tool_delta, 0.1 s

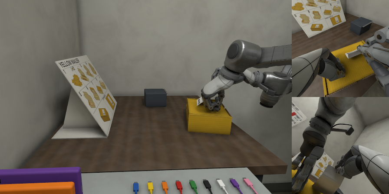R 287 143 799, -84 48 26, -49 -87 3, 0, tips 18 47 133, 26 55 136, 6 54 134, -11 45 64. L 277 232 729, 35 89 30, 93 -31 -17, 0, tips 17 -44 135, 26 -55 135, 6 -50 133, -11 -45 66. Base. Camera 315, 0 26 97, 100 -1 0

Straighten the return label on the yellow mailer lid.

R501506502500500500501t501512496i497492497m500497498r500500499 L499499501t501496499i499502499m500496502r500500501
